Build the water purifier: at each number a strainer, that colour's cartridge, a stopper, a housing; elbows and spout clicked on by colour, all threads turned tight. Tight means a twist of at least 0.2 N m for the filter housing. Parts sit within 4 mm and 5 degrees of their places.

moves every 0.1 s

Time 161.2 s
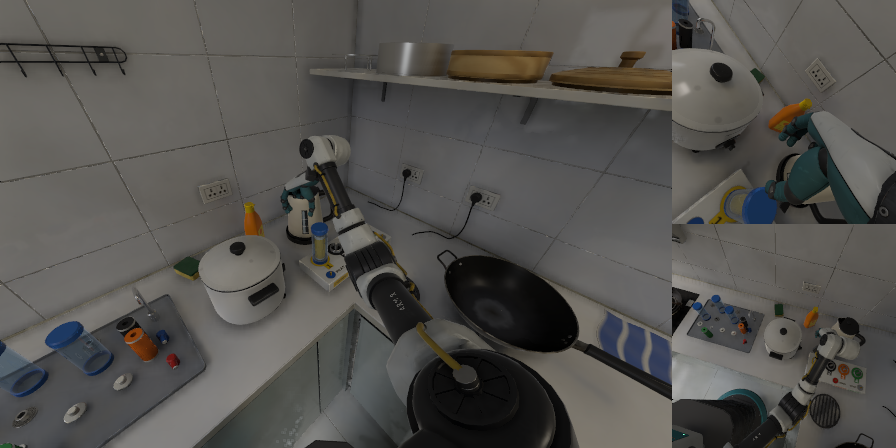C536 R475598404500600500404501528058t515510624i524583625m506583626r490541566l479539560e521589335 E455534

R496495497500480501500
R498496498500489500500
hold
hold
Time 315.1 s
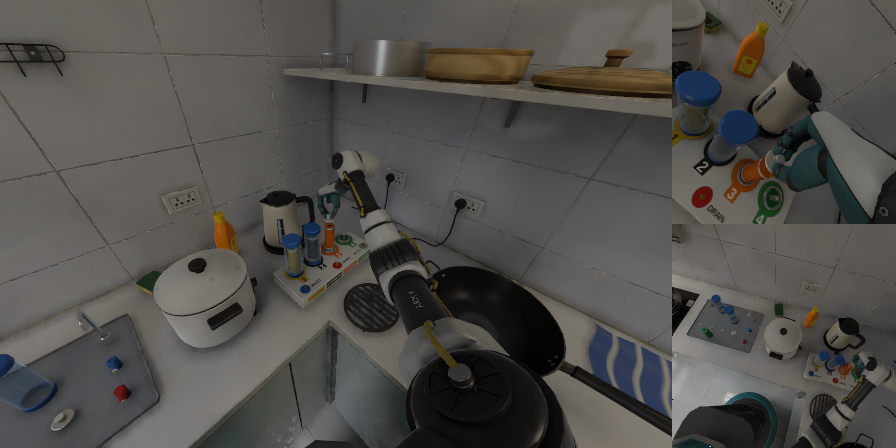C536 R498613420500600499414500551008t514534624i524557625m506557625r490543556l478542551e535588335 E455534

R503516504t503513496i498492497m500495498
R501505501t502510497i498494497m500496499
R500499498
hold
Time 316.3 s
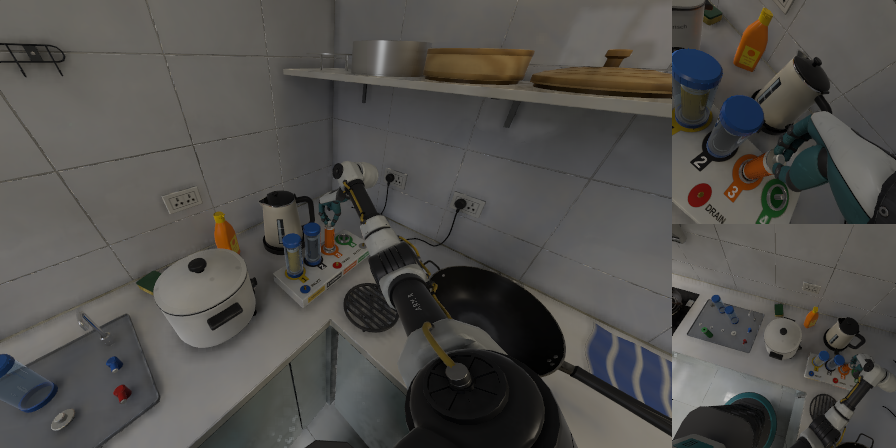C536 R499620421500600500414500551008t514534624i523557625m506557625r490543556l478542551e535590335 E455534

hold
Ri499493497m500496498
Rt503512496i499492497m500495498
Rt503511497m500496499
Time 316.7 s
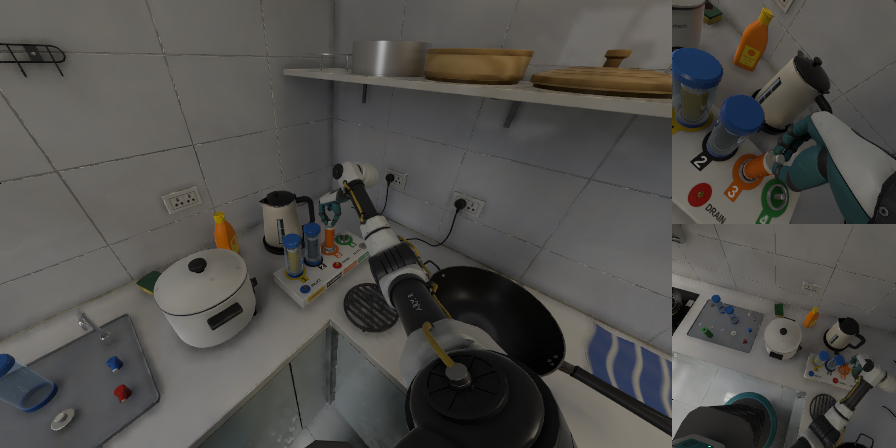C536 R499620421500600500414500551008t515534624i523557624m506557625r490543556l478542551e535590335 E455534

Rt501505498i499496499m500498499
Rt499500500i499500500m499500500
R499498498t500498500i499502500m500502500
R500496498t500496500i500505500m500505500
R500490498t500490500i500511500m501514500r500499502l500499501
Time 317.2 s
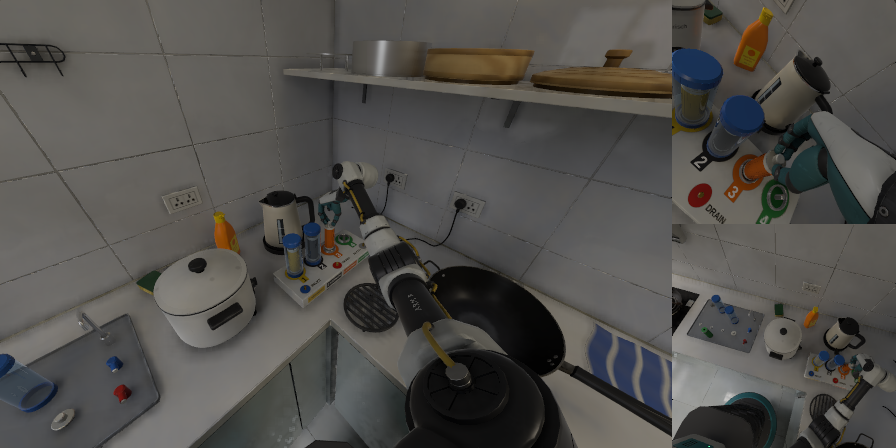C536 R499620421500600500414500551014t514531624i523560625m506560625r490543556l478542551e535590335 E455534

R500479498t501483500i500520500m500522500r500498504l501498505
R500465498t501487500i500515500m500516500r500499503l500499504
R500452498i501508500m500508500r500499506l501498504
R500449497t500498500r500499505l500499504
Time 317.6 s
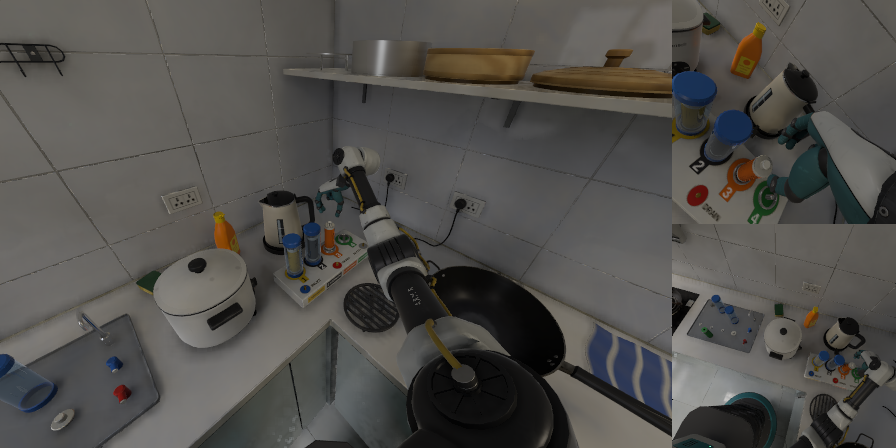C536 R498607421500600500414500551045t515517624i523577625m506578625r490541561l478540555e533586336 E455534

R500453497l501499504
R500467498r500499503l500500503
R501482498r500500502
R500494498l500500501
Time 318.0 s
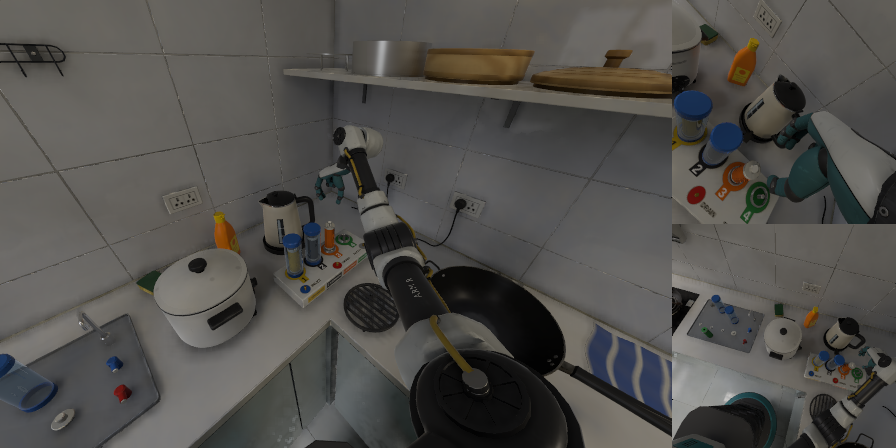C536 R499596421500600500414500551046t515516624i524576625m506577625r490540565l478539559e531579339 E455534

hold
R500498498
hold
B501501505
B502503513
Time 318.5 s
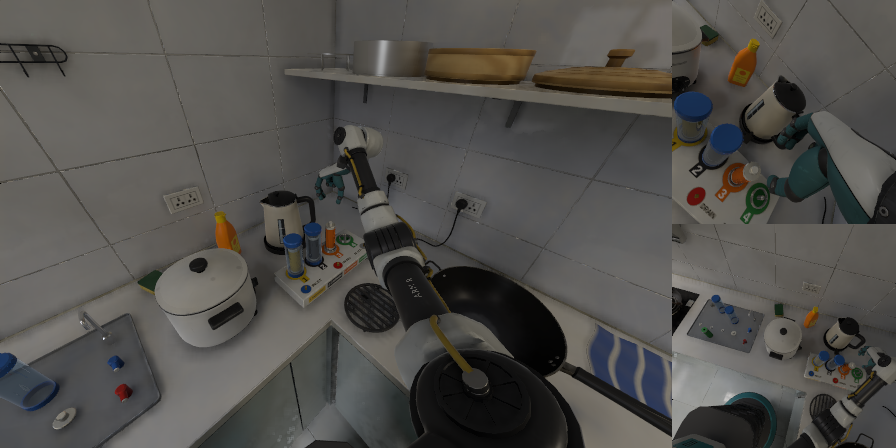C536 R498596421500600500414500551045t515516624i524576625m506577625r490540566l478539559e531579339 E455534

B503505523
B504507532
B505509541
B506510549
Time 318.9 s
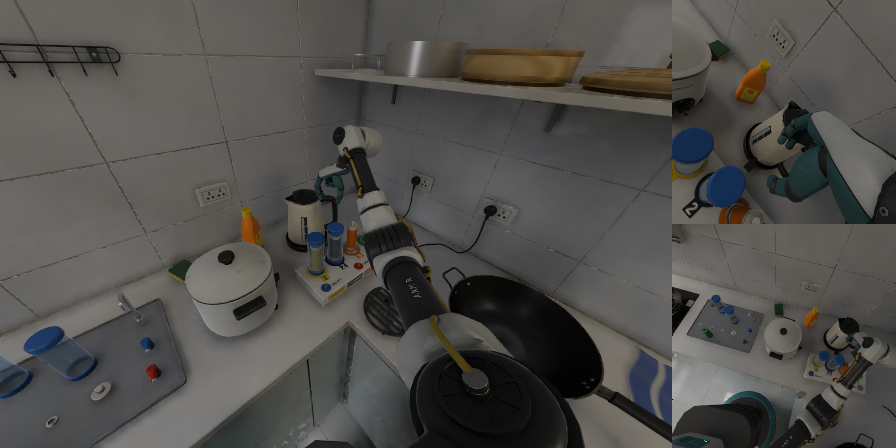C536 R498596421500600500414500551045t515516624i524576625m506577625r490540566l478539559e533579338 E455534

B507512557
B507514564
B508515570
B509516574
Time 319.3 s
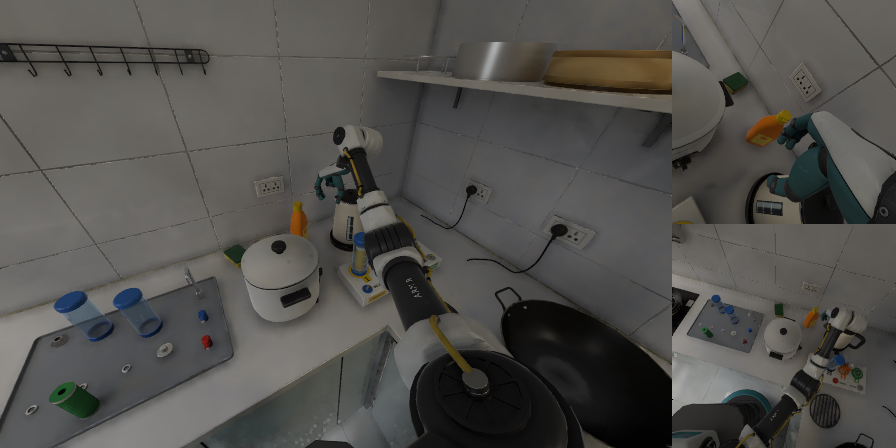C536 R498596421500600500414500550045t515517624i524576625m506577625r490540566l478539559e534579338 E455534

B509517579
B509518582
B510518584
B510518584
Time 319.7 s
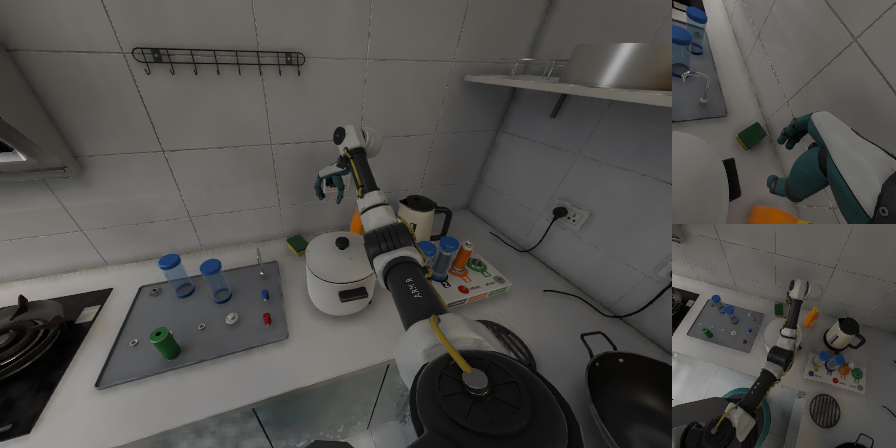C536 R498596421500600500414500551045t515517624i524576625m506577625r490540566l478539559e535579338 E455534

B510518584
B509518582
B509518579
B509517576
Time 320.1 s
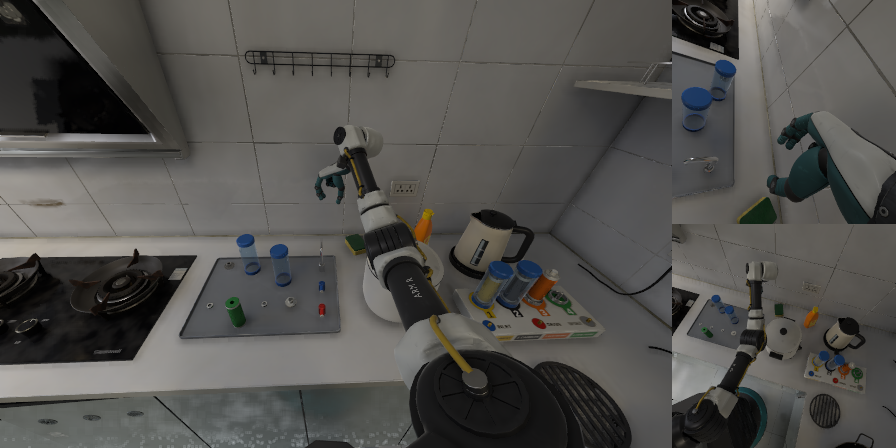C536 R499596421500600500414500550045t515517624i524576625m506577625r490540566l478539559e535579338 E455534

B508515571
B507514566
B507513559
B507511551
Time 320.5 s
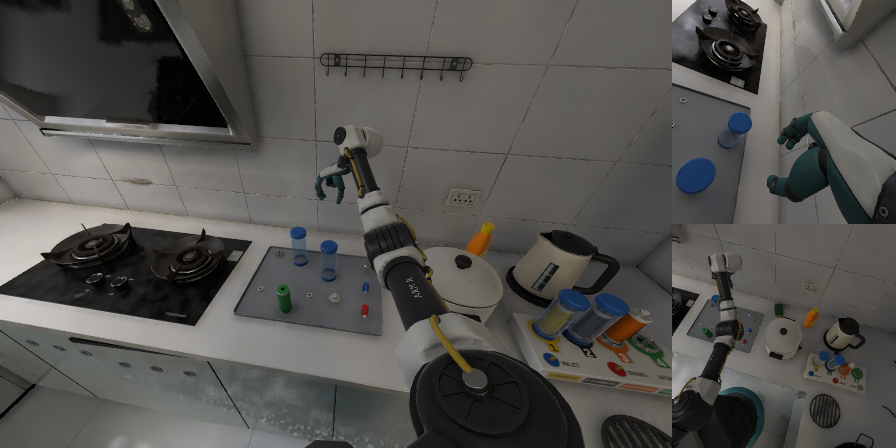C536 R499596421500600500414500551045t515517624i524576625m506577625r490540566l478539559e534579338 E455534

B506509544
B504507536
B503505526
B502503516
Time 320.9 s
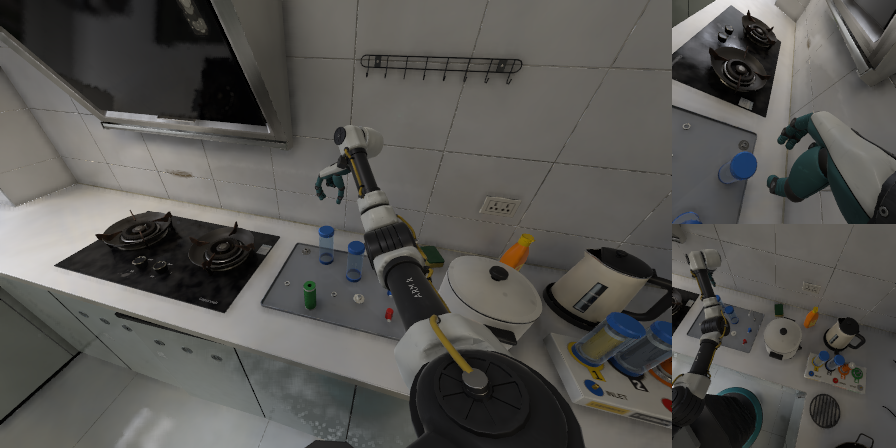C536 R499596421500600500414500551045t515517624i524576625m506577625r490540566l478539559e532579339 E455534

hold
hold
hold
hold
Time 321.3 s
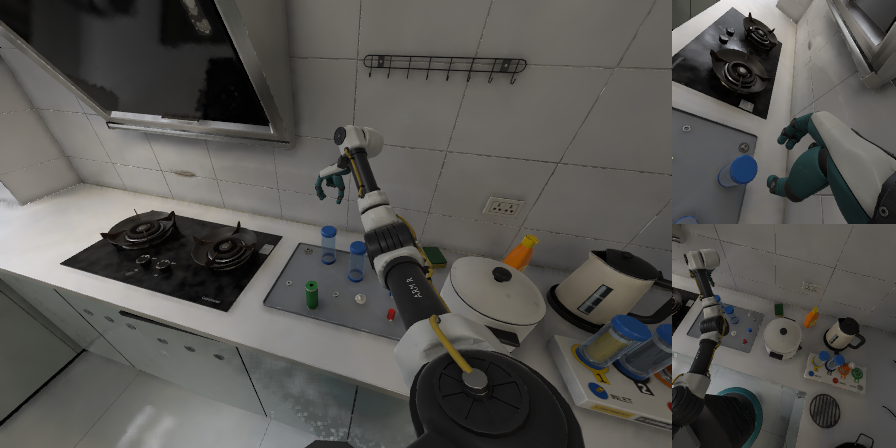C536 R499596421500600500414500551045t515517624i524576625m506577625r490540566l478539559e531579339 E455534

hold
R499511496t500494500i500507500m500506500
R499526495t500491500i500509500m500508500
R499544494500501500500
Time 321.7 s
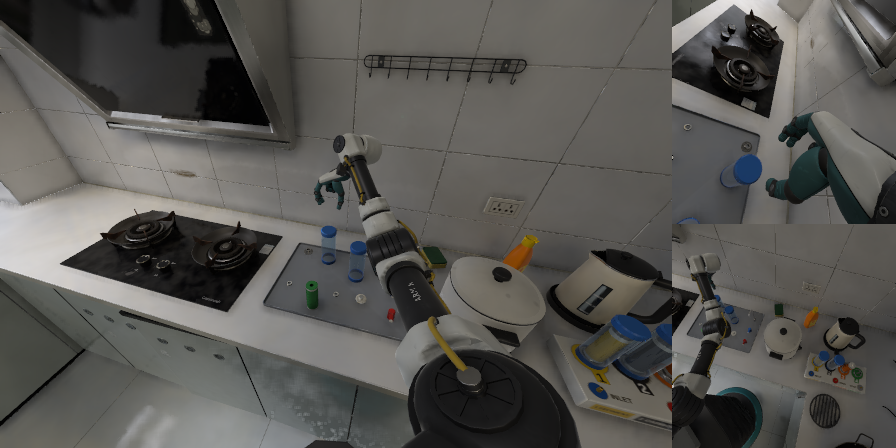C536 R498603420500600500414500551058t515511624i524583625m506583625r490540566l478539559e532583338 E455534

R499551493m500504500
R499547493500502500500
R499535494
R499518496
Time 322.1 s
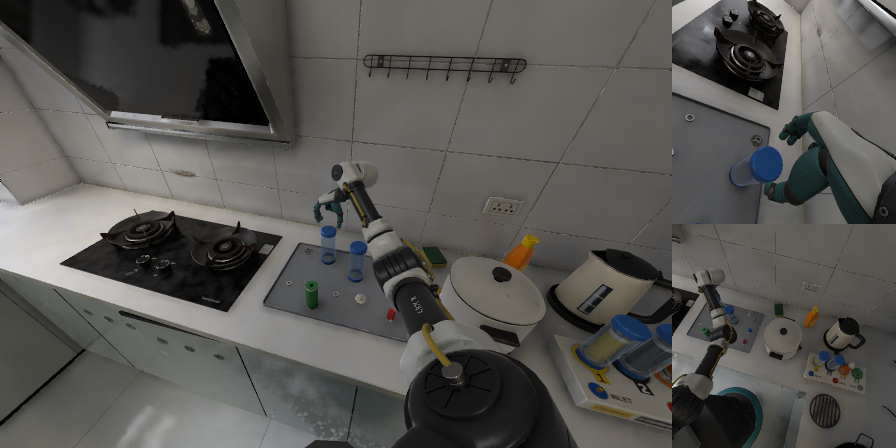C536 R498619419500600500415500552063t515508624i524585625m506586625r490540566l478539559e537592333 E455534

R499507497
hold
hold
hold
R500504497
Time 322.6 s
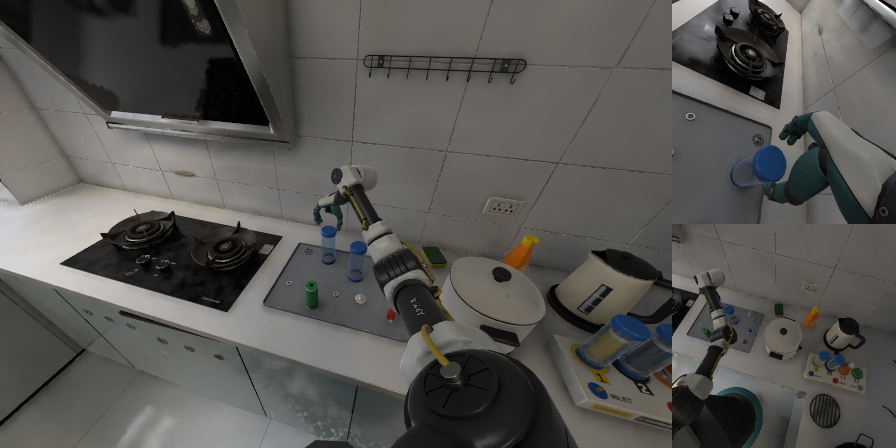C536 R498621418500600500415500552063t515508624i524585625m506586625r490540566l478539559e537593333 E455534

R500511496
R500518496
R500519497
R500513498
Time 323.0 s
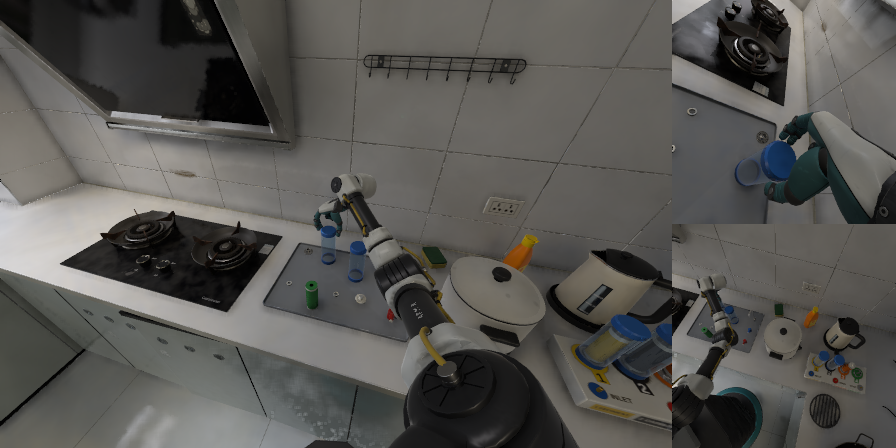C536 R498628418500600500415500552063t515508624i524585625m506586625r490540566l478539559e538596332 E455534

hold
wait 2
Rt500506500i500494500m500495500
hold
Rt500506500m500495500
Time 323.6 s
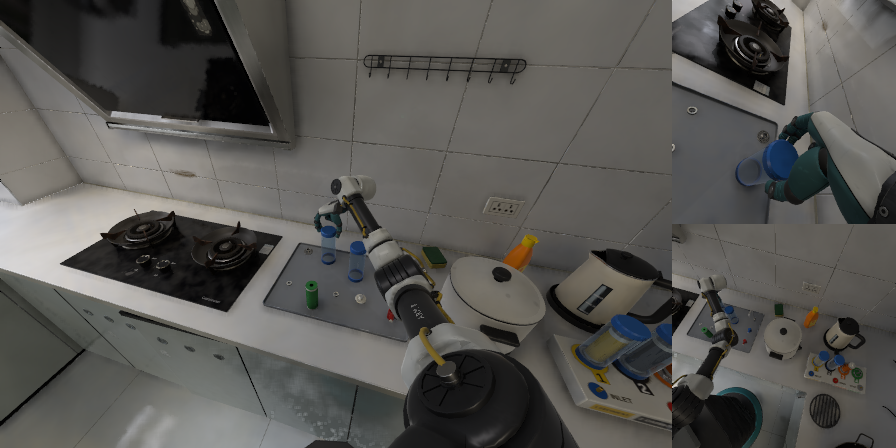C536 R498629418500600500415500552055t515511624i524581625m506582625r490540566l478539559e538596331 E455534

Rt500505500i500495500m500495500
Rt500499500i500500501m500495500
Rt500505499i499497500m500498499
Rt501516498i499493499m500494498r500500498l500500498
Rt502527495i499488498m500490497r500500497l501500497
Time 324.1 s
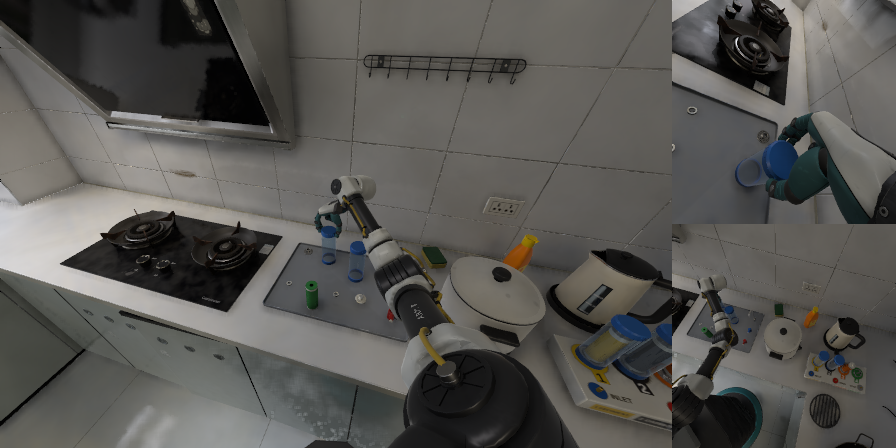C536 R498629418500600500415500552052t515513624i524579625m506580625r490540565l478539559e538596331 E455534

Rt502527495i499488498m500489497
Rt502527495i499486498m499487497r500500497l501501497
R500492498r500500497
R500484498l500500498
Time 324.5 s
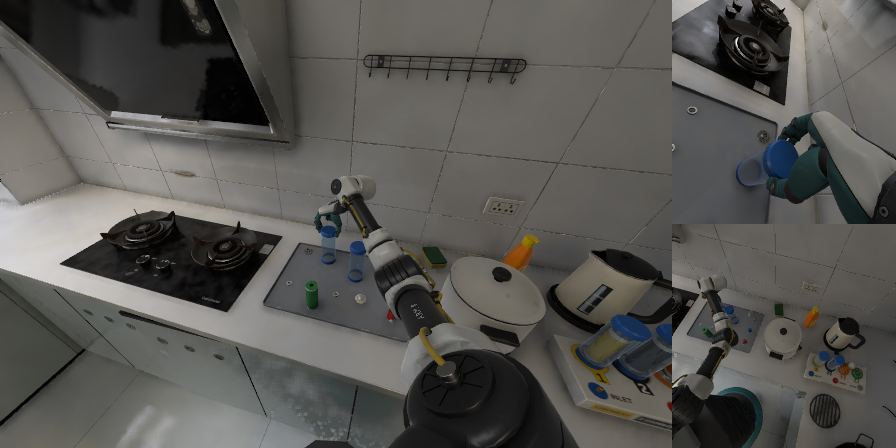C536 R498629418500600500415500552050t515514624i524578625m506579625r491540562l479540555e538596331 E455534

R500473497501499500500r500500497l500500498
R499466496500498500500
R497457494500497500500r500501497l500501498
R495448492500496500500
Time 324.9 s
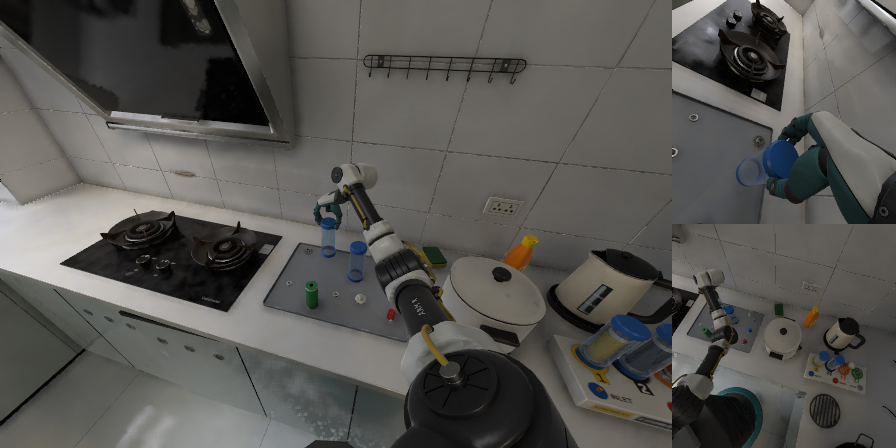C536 R497617417500600500414500550050t515514624i524578625m506579625r491540559l479540553e538593333 E455534

R495440491500495500500
R495437490500495500500r499501499l500501499
R495437490500495500500
R494437490500494500500
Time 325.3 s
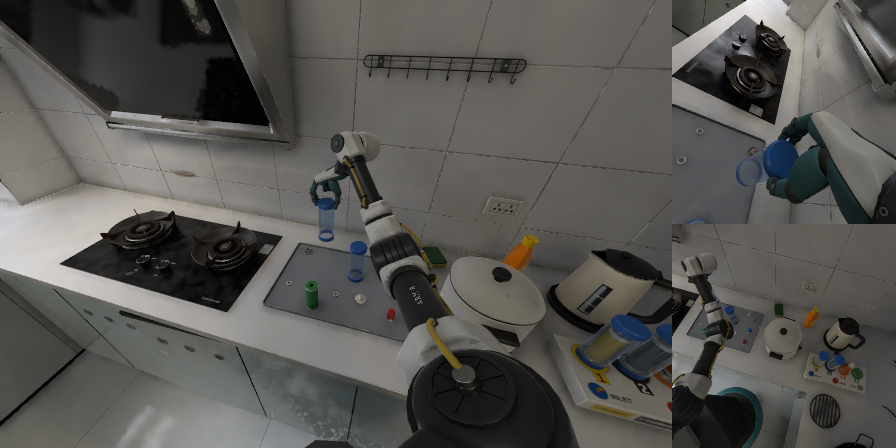C536 R495595414500600500411500545050t515514624i524578625m506579625r490542557l478541552e534584337 E455534

R494437491500494500500r500501499l500501499
R494438491500495500500
R495443491500495500500
R496453492500496500500
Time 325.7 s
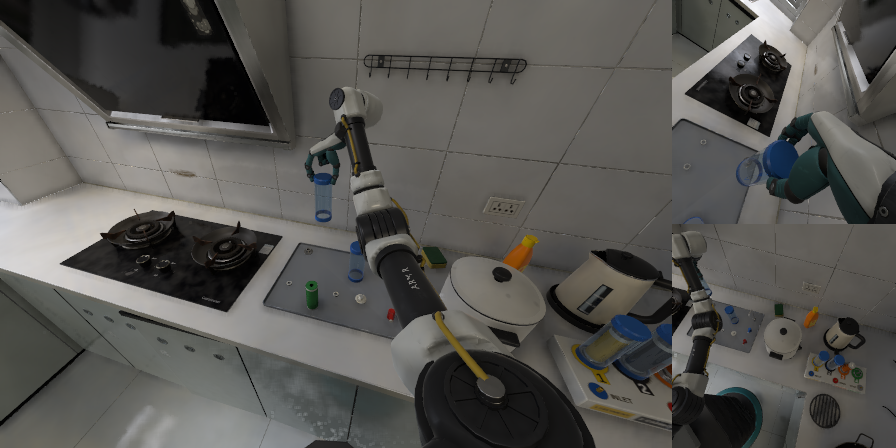C536 R493572412500600500408500538050t515514624i524578625m506579625r490542556l478542551e524569341 E455534

R498469494
R499484496500499500500
hold
R500498498
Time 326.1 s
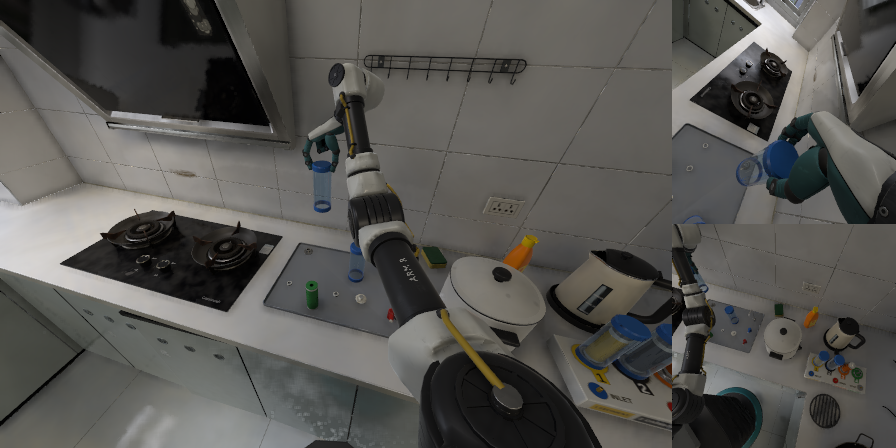C536 R493564411500600500407500536050t515514624i524578625m506579625r490542556l478542551e521563341 E455534

hold
hold
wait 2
R500499498
hold
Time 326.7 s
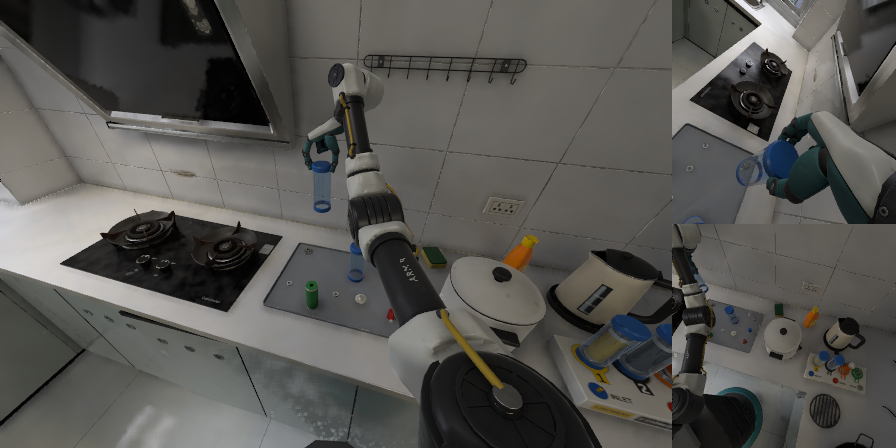C536 R492565411500600500407500536050t515514624i524578625m506579625r490542556l478542551e521563341 E455534

hold
R500498497
hold
hold
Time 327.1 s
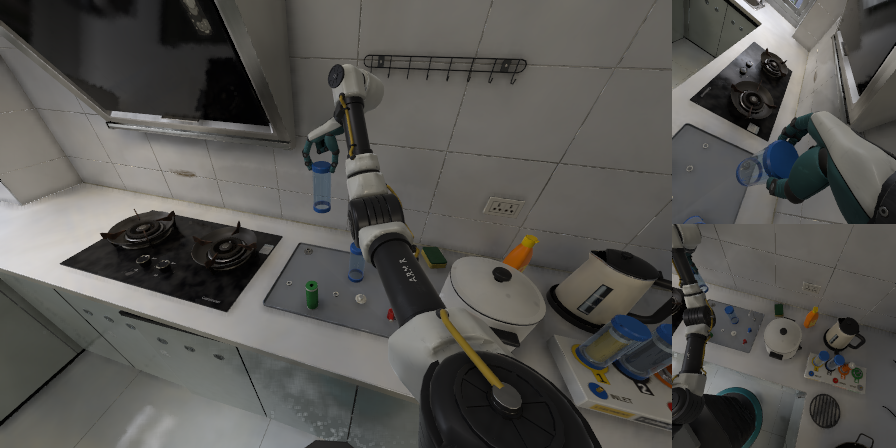C536 R492565410500600500407500536050t515514624i524578625m506579625r490542556l478542551e521563341 E455534

B499499495
B498496487
B496493477
B494491468
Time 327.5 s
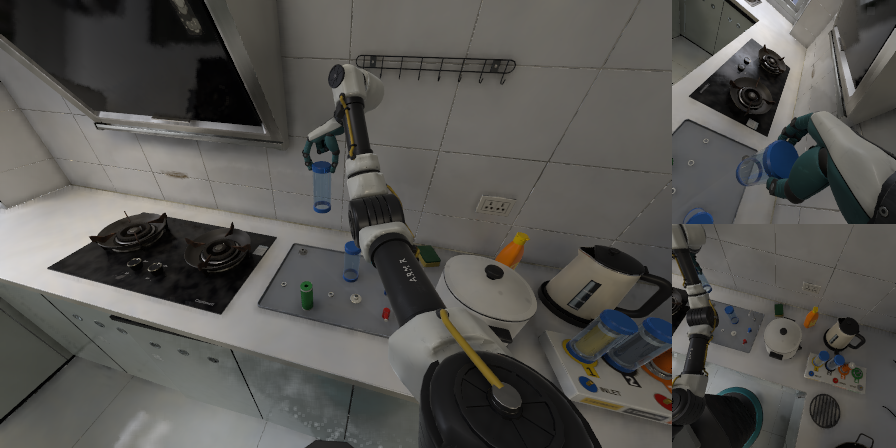C536 R493565410500600500407500536050t515514624i524578625m506579625r490542556l478542551e522564341 E455534

B492488459
B490486451
B489484443
B487482435
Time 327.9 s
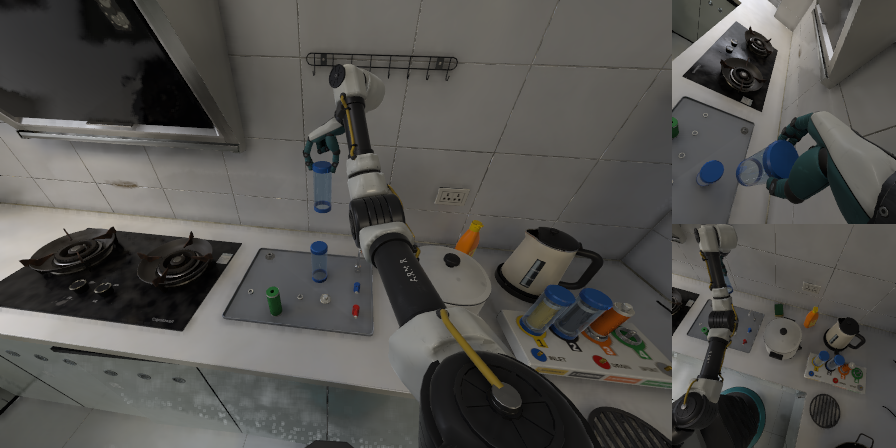C536 R493565410500600500407500536050t515514624i524578625m506579625r490542556l478542551e522563341 E455534

B486480430
B485479425
B485478421
B484477417
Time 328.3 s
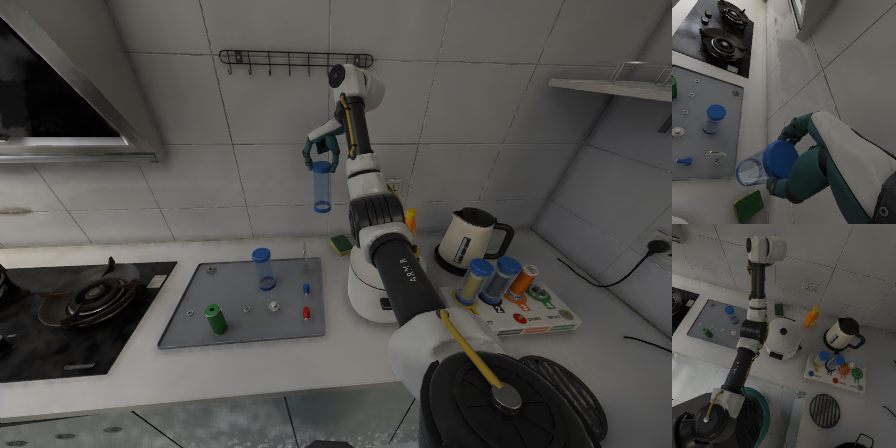C536 R493565410500600500407500536050t515514624i524578625m506579625r490542556l478542551e522564341 E455534

B483477415
B482477415
B483477416
B484477418
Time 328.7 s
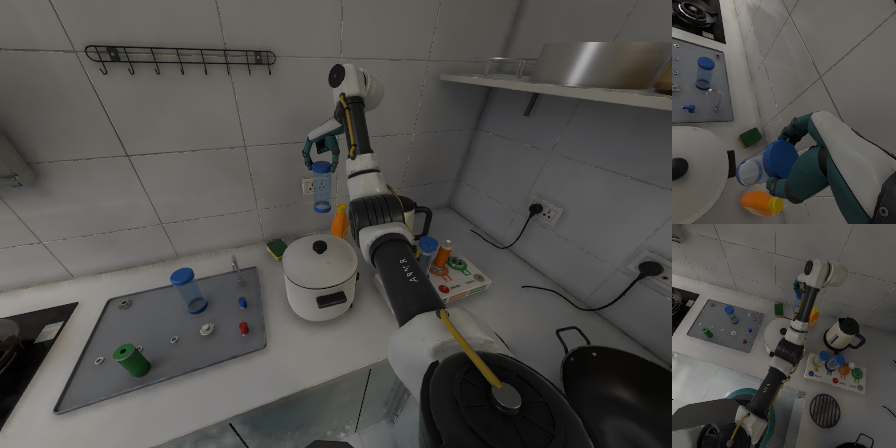C536 R492565410500600500407500536050t515514624i524578625m506579625r490542556l478542551e521564341 E455534

B484478421
B485479424
B486480429
B488482435
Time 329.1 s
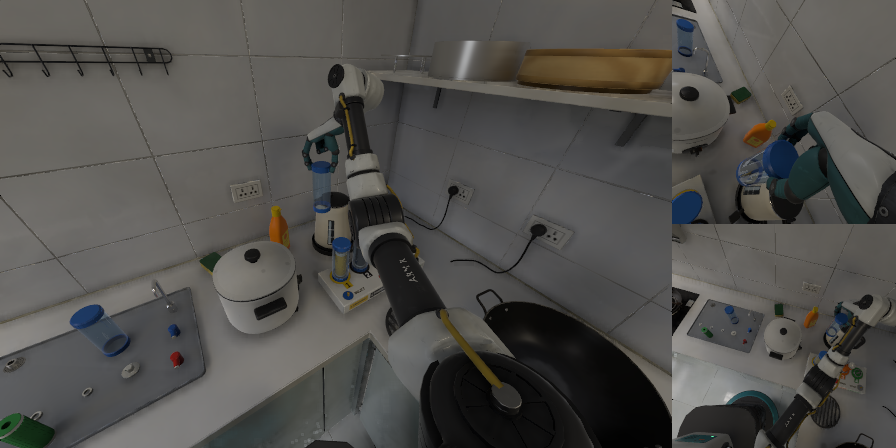C536 R492565410500600500407500536050t515514624i524578625m506579625r490542556l478542551e521564341 E455534

B489484442
B490486450
B492488458
B494491467
